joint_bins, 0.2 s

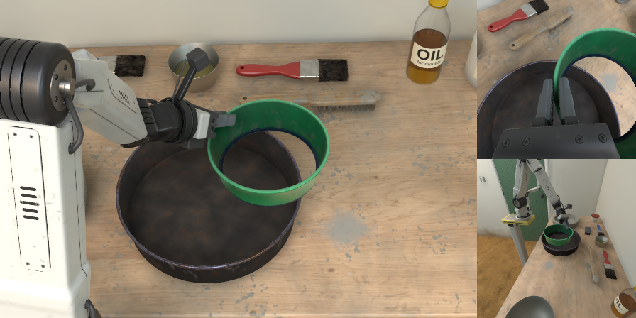R joints 11 18 132 -118 35 -52, 530 -175 180, 54 -61 -58, -59 -76 26, 7. Camera -230 -249 1044, 62 4 -79, 2 -100 -4

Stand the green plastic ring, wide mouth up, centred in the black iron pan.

106 126 140 124 136 140 2
